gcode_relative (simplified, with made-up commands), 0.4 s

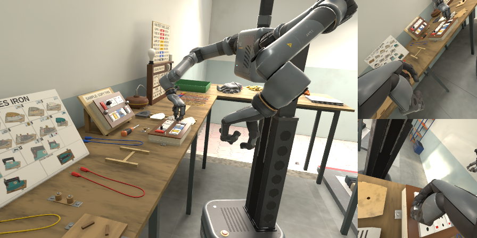R 434 -90 68, 4 4 -100, -60 80 1, 10, tips 17 30 124, 24 57 124, 6 56 125, -14 42 56. L 348 607 202, 0 -1 -100, -77 64 -1, 11, tips 17 -27 108, 26 -66 109, 6 -44 75, -13 -40 67. Base. Camera 581 1189 463, -11 -95 -30, -99 10 6

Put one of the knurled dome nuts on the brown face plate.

T1 G91 G1 X1.6 Y1.0 Z-1.3 A-0.2 B-0.3 C-39.2 S0.0
